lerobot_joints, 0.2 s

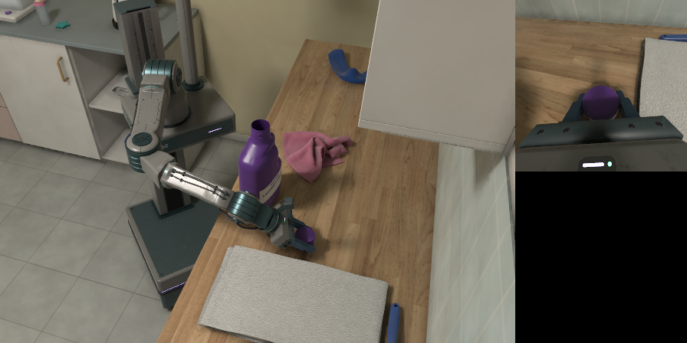R joints 33 91 89 66 -56 46 -46, 789 144 32, 34 71 -62, 90 -43 0, 56. Torso joints 550. Camera 1472 -362 1092, -64 33 -69, 46 89 -1
{"j1.pos": 32.7, "j2.pos": 91.0, "j3.pos": 88.6, "j4.pos": 65.9, "j5.pos": -56.5, "j6.pos": 46.4, "j7.pos": -45.5, "grip.pos": 51, "t1.pos": 549.6}

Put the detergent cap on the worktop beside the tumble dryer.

{"j1.pos": 32.7, "j2.pos": 91.8, "j3.pos": 87.9, "j4.pos": 65.9, "j5.pos": -56.7, "j6.pos": 45.5, "j7.pos": -45.8, "grip.pos": 42, "t1.pos": 549.6}
